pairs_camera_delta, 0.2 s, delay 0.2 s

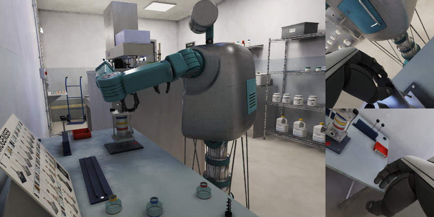R 0 -111 1398, 3 98 17, -98 6 -18, 38, tips 14 20 124, 24 73 125, 7 73 125. L -166 1 1080, 3 98 17, -94 9 -32, 20, tips 17 -30 125, 25 -64 126, 6 -65 125. Base. Camera 393, -3 -98 -18

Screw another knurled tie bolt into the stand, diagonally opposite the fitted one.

R: position x=+0 y=-1 z=-1 thumb thumb_x=+0 thumb_y=+0 thumb_z=+0 middle middle_x=+0 middle_y=+0 middle_z=+0 | L: position x=+1 y=-1 z=-1 rotation rx=-1.6 ry=-51.2 rz=-8.7 grip=+4 thumb thumb_x=-1 thumb_y=+1 thumb_z=+0 index index_x=+0 index_y=-2 index_z=+0 middle middle_x=+0 middle_y=-2 middle_z=+0
